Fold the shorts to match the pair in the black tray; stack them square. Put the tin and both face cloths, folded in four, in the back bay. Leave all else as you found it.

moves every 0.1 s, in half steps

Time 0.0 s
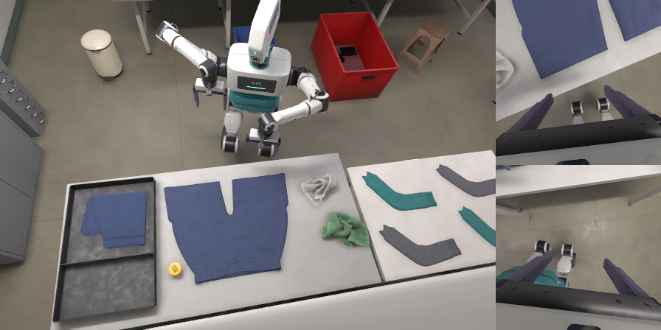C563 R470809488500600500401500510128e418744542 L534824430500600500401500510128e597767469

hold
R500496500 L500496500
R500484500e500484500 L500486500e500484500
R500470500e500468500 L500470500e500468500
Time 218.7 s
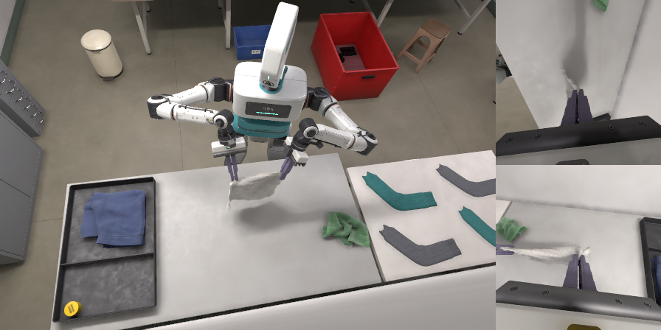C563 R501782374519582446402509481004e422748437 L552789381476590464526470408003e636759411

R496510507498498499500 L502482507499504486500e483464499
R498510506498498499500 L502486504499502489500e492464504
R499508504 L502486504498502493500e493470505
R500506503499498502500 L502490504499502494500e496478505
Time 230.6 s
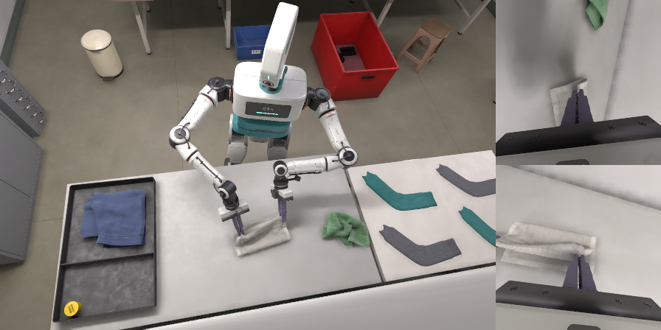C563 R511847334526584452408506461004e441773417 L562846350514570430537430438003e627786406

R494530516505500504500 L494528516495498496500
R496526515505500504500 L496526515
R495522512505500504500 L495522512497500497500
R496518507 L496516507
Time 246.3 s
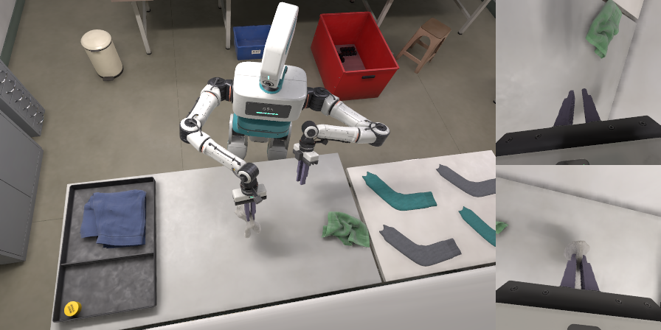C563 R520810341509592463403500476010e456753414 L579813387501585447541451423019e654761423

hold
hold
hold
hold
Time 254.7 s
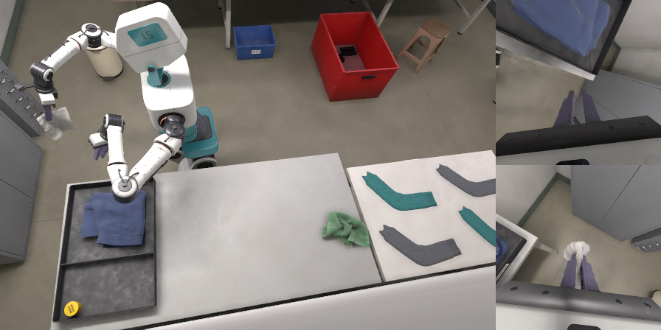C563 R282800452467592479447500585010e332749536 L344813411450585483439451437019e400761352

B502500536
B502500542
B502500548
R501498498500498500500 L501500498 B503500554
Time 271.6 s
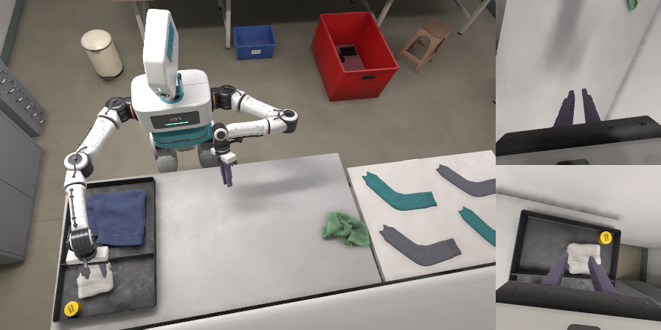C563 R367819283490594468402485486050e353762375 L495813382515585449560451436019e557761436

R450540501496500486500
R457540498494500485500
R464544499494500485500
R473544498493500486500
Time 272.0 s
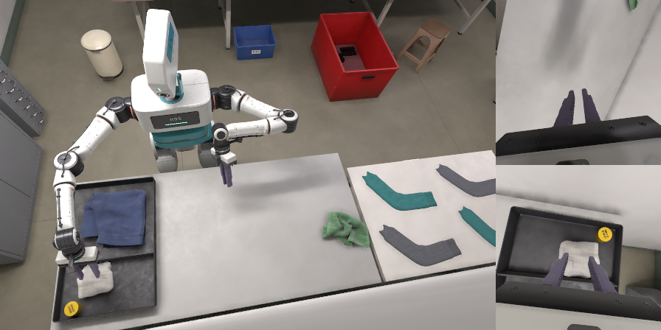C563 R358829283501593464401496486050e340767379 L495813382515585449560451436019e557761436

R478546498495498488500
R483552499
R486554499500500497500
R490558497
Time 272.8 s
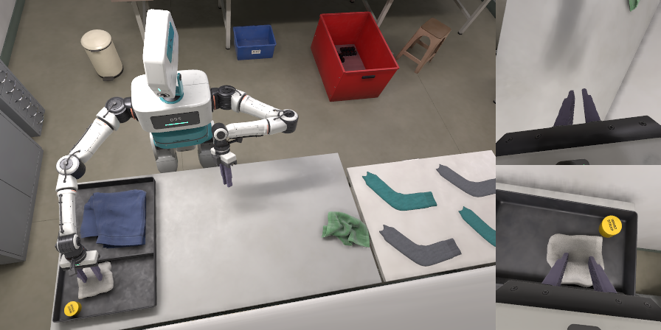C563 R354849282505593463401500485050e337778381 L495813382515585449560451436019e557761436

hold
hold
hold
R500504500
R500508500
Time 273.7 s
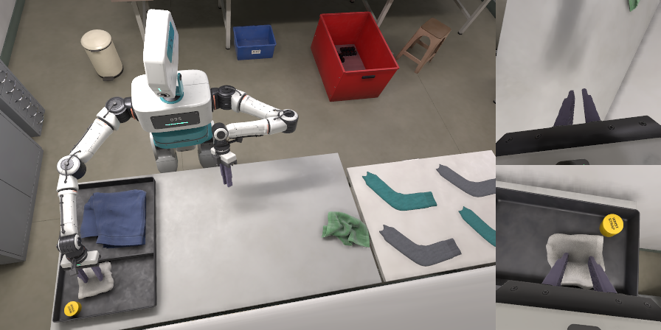C563 R354851282505592462401500486050e337779381 L495813382515585449560451436019e557761436

R499516502
R499518502
R500502500500500500500
R500500500
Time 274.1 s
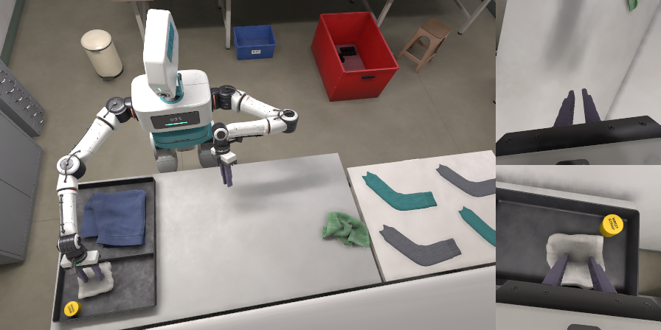C563 R354851282506592462401500486050e336779381 L495813382515585449560451436019e557762436

R500506500502500501500
R500506500
hold
hold
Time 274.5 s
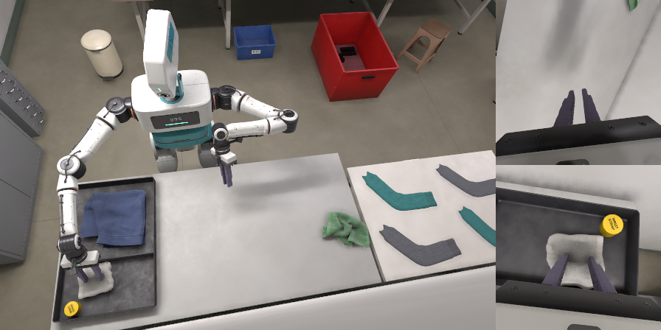C563 R354851282506592462401500485050e337779381 L495813382515585449560451436019e557762436

R499494502
R499482502502500501500
R500468500
R503458500502500501500
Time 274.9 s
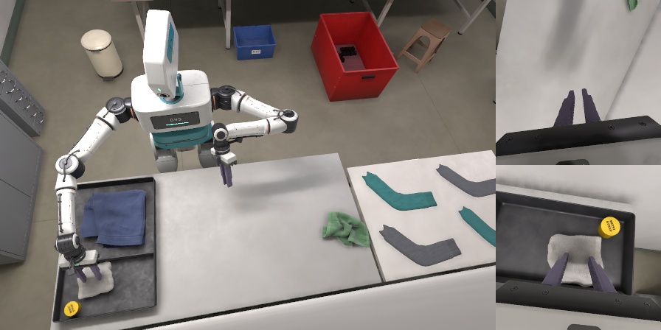C563 R354846282505593463401500486050e336778381 L495813382515585449560451436019e557762436

R504460501501500508500
R510466500499502517500
R524470502496502520500
R536474504497502523500
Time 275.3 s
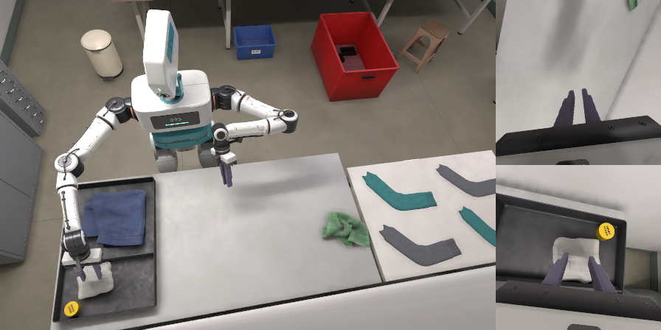C563 R357838283493592462402487487050e338773380 L495813382515585449560451436019e557761436

R540482505498502524500
R540490505498502524500
R537494505497502523500
R536498504497502523504e545490483
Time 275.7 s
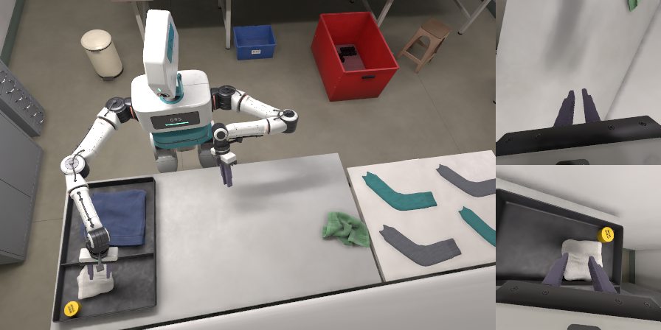C563 R366836284476588460406469489050e345770377 L495813382515585449560451436019e557761436

R534500502498502524500e555488483
R534500502498502524505e561494483
R534500502497502523500e560504484
R533500501498502522500
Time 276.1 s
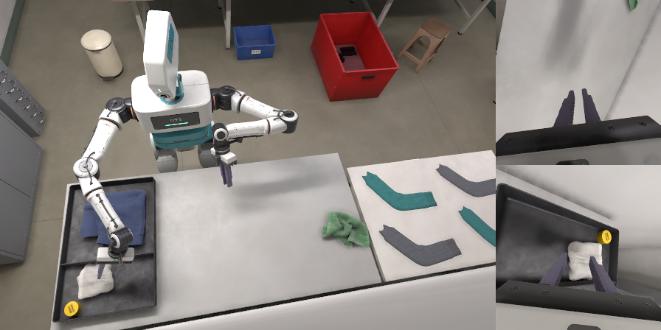C563 R374836284460582459413452491055e358769374 L495813382515585449560451436019e557762436

R524502502499502517500
R517502501498502512500
R510500500498500506500
R503500500
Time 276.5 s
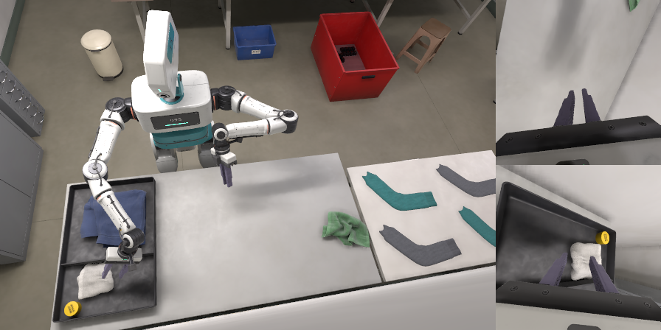C563 R377836284453578458417445492055e365771372 L495813382515585449560451436019e557762436

R500500500500500500500
hold
R500502500
R495512496501500506500
R488522493500500510497
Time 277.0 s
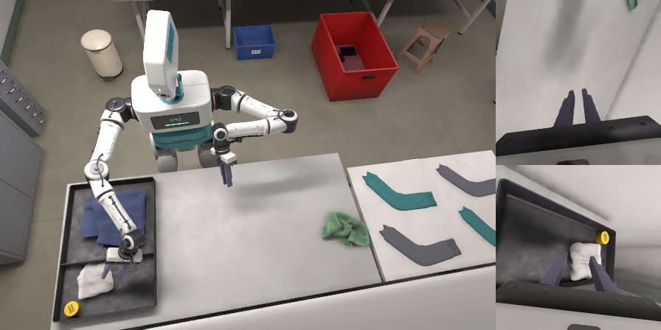C563 R376838284451577459418443492055e367771372 L495813382515585449560451436019e557762436

R486528491500500510500
R485528493498500509500
R487526494497500510500
R487528494500500510500
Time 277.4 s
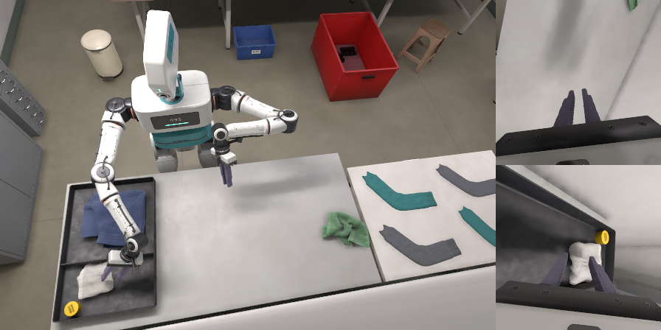C563 R373844282445572458423437493052e370776372 L495813382515585449560451436019e557762436

R488524493501498506500
R489522494
R489520494
R490518497
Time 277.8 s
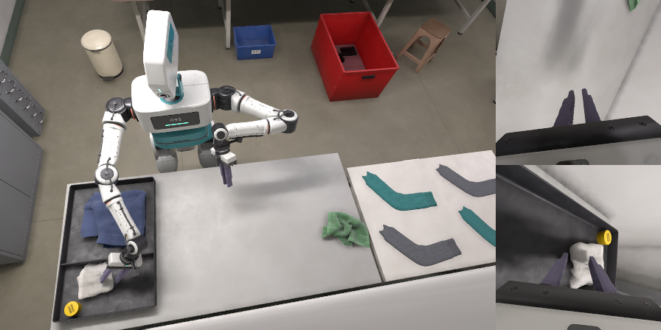C563 R370849281444571458424436492052e373780372 L495813382515585449560451436019e557762436

R490510497
R485504496
R484502497
R486500499500500500495
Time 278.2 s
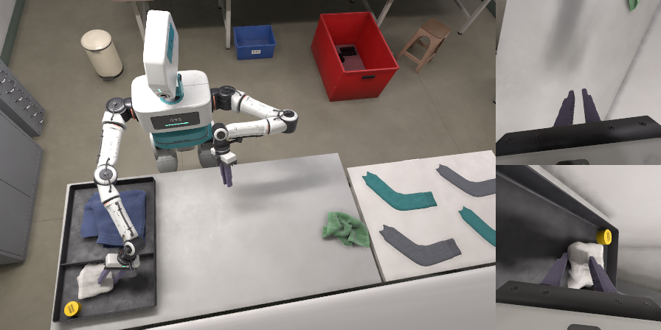C563 R367850280444571458424436492052e371781373 L495813382515585449560451436019e557762436

R493500499
R498502499500500500490
R501504498
R501504498500500500494
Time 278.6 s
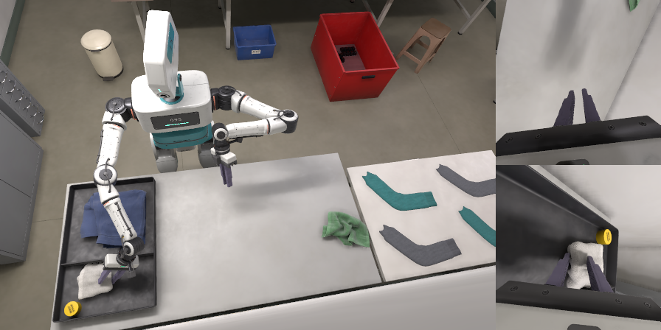C563 R367851280444571458424436492038e371781373 L495813382515585449560451436019e557762436

R500504500
R500504500500500500495
R500504500
R500504500500500500495
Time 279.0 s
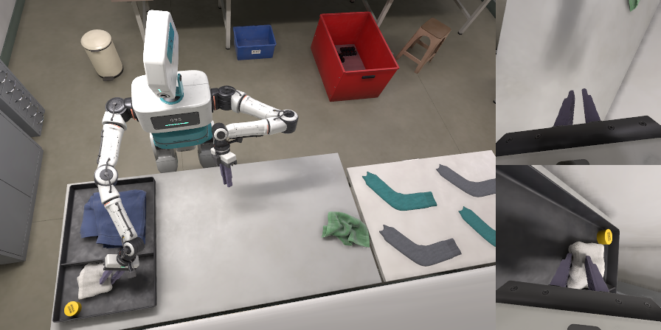C563 R367851280444571458424436492028e371782373 L495813382515585449560451436019e557762436

hold
R500504500500500500495
hold
R502504501500500500495
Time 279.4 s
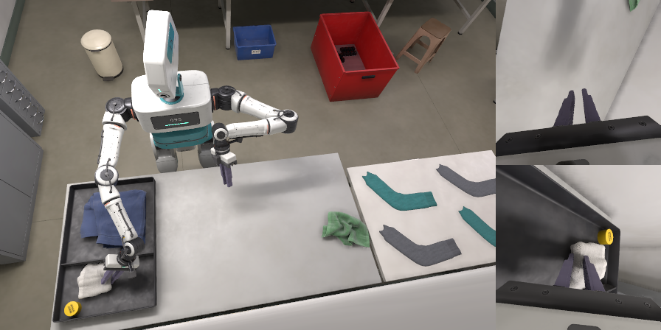C563 R367852280444571458424436492019e372783373 L495813382515585449560451436019e557762436

hold
R500504500500500500494
R501504498
R503504500500500500495
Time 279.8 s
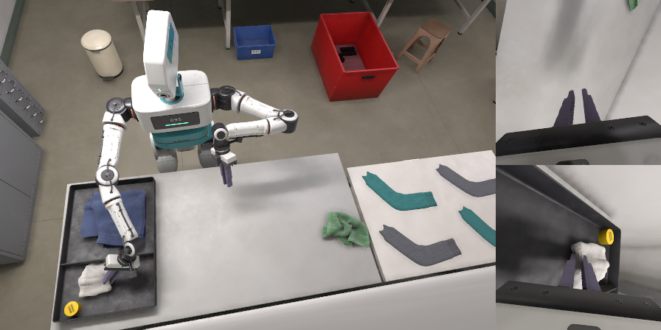C563 R367853280444571458424436492012e372783373 L495813382515585449560451436019e557762436

hold
hold
R500502500500500500496
R501502498500500500496
R501502498500500500490
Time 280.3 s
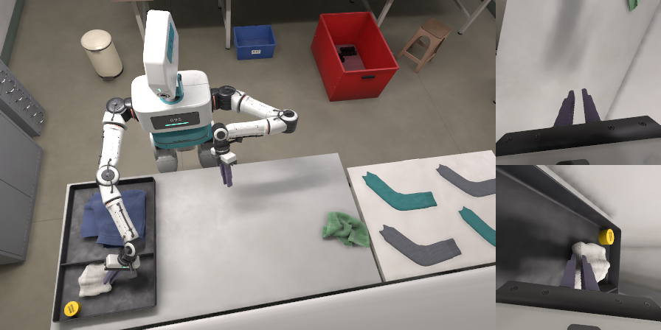C563 R367853280444571458424436493011e372783373 L495813382515585449560451436019e557762436

R502502501
hold
hold
R500502500500500500496
R500502500500500500495
R500502500500500500495
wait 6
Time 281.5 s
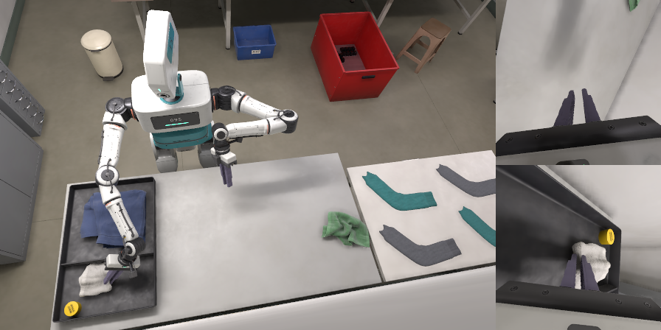C563 R367853280444571457424436493010e372783373 L495813382515585449560451436019e557762436

R498494499
R496486499500500497500
R492478501501500493500
R487470500501500493500
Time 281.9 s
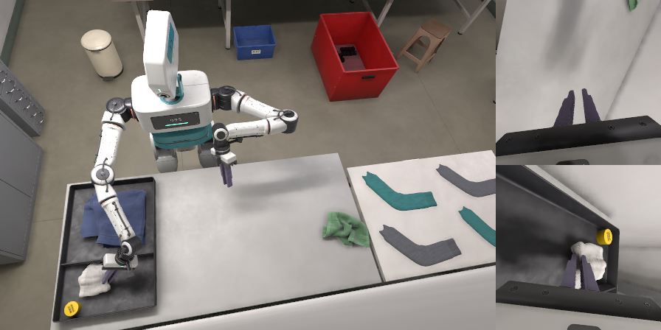C563 R366850280447573457421439492010e369781373 L495813382515585449560451436019e557762436

R486464499501498493500e467468499
R484462497502498491500e469466500
R483462499500500490500
R482464500502498488500
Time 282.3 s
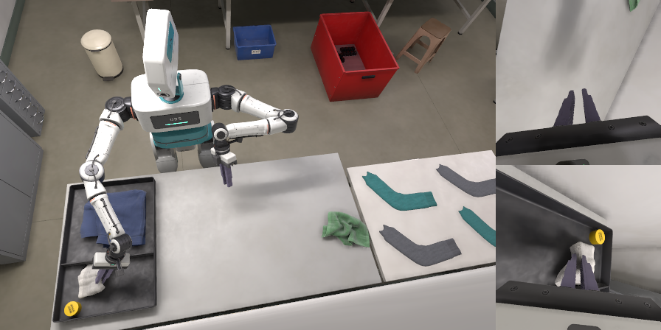C563 R363841280452577457418444491010e361774373 L495813382515585449560451436019e557761436

R478462498502498488500
R478462498501498486500
R478464498500498484500
R477466497501498486500
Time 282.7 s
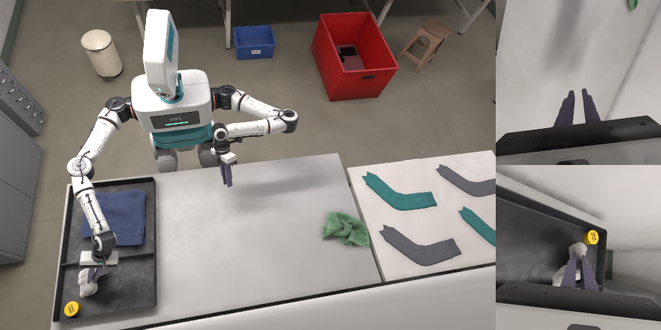C563 R358833279461581457413453489010e352769375 L495813382515585449560451436019e557761436

R477466497501500486500
R477466499501500486500
R479464501500498487500
R480462499500498487500
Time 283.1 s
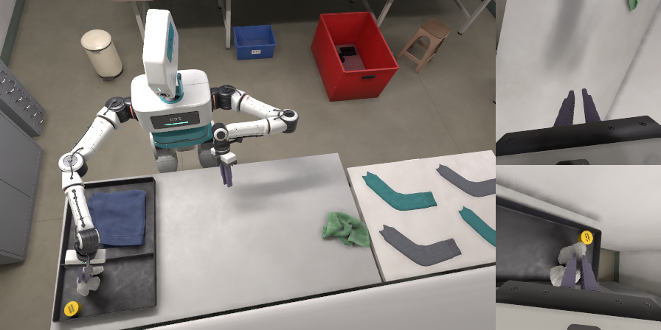C563 R353825279470585457409461488010e345766377 L495813382515585449560451436019e557761436

R482464500500498487500
R482462500500498487500
R482460500500498487500
R484460500500498487500
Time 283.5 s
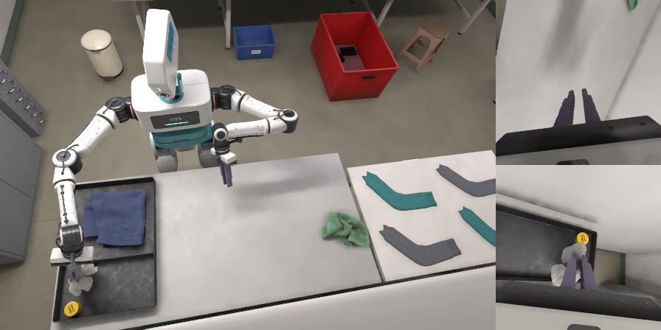C563 R349817279478587457406470487009e341763379 L495813382515585449560451436019e557761436

R486464501500500490500
R487470503502500491500e496484505
R492476501501498493500e496484505
R494482501
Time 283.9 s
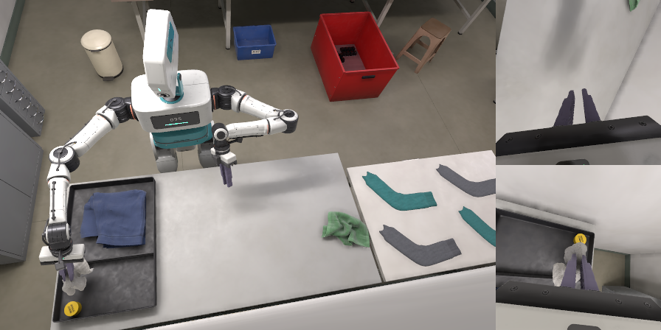C563 R346810279483589457404475486009e339760380 L495813382515585449560451436019e557761436

R497492500500500497500
hold
hold
hold
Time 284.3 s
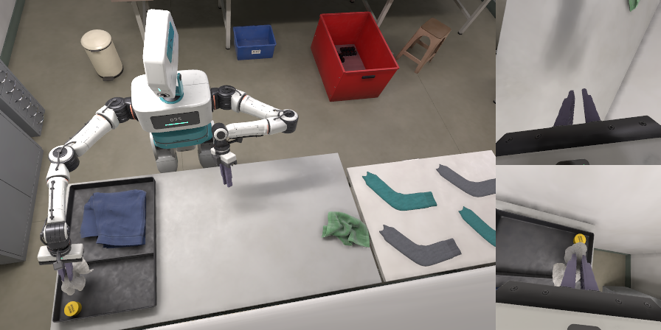C563 R346810279484589457404476486009e339760381 L495813382515585449560451436019e557761436

hold
hold
hold
hold
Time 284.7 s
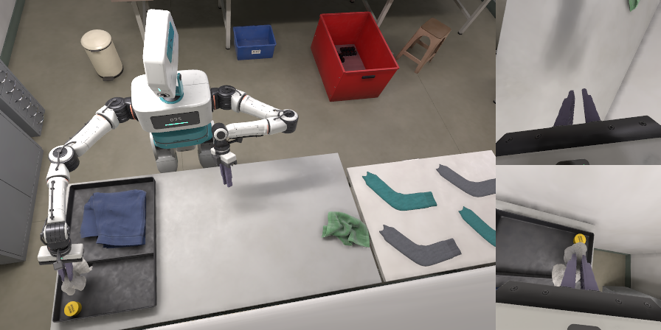C563 R346810279484589457404476486009e339760381 L495813382515585449560451436019e557761436

hold
hold
hold
hold
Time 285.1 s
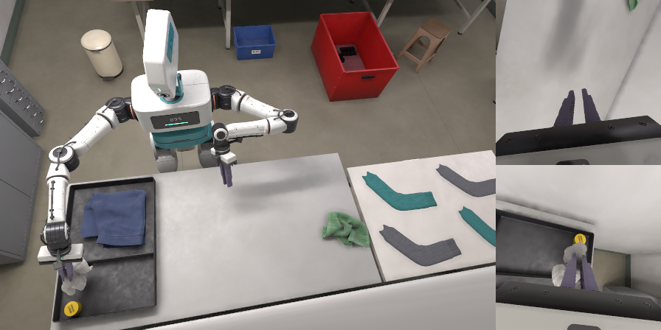C563 R346810279484589457404476486009e339760381 L495813382515585449560451436019e557761436

hold
hold
hold
hold
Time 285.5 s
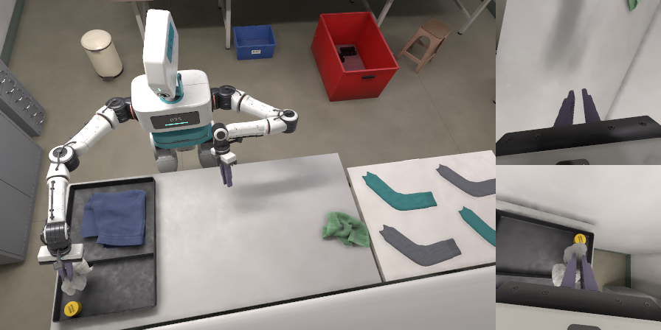C563 R346810279484589457404476486009e339760381 L495813382515585449560451436019e557761436

hold
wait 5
R496500502
R491500508 L502500501 B502500504
R486498514500502500500 L505500504500498500500 B504500509
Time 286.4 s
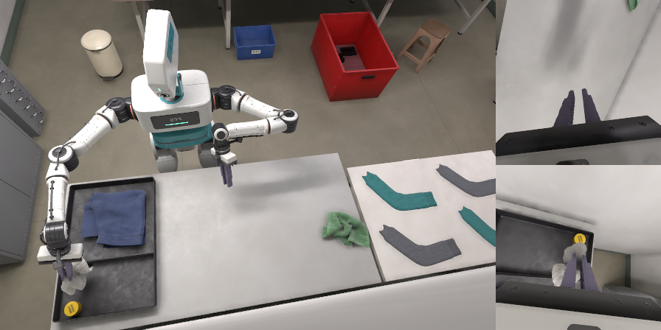C563 R346810280484589457404476486009e338760381 L495813382515585449560451436019e557761436

R483500517 L511500506500496500500 B505500513
R477500522501504498500 L512500507 B507500516
R467500527 L509500508500498500500 B508500518
R461500528501504498500 L508500506 B508500519
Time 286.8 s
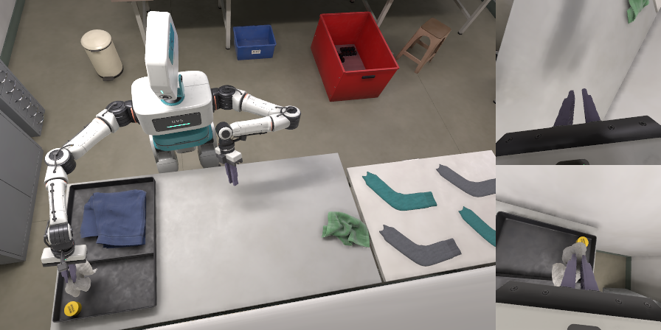C563 R350810278485589456404476484009e336760377 L502813384519585450564451441019e560762442

R457500530501506498500 L505500504500498500500 B507500518
R457498530501506498500 B506500515
R460500527500506500500 L497500497 B505500511
R465502520 L492500494500502500500 B503500507
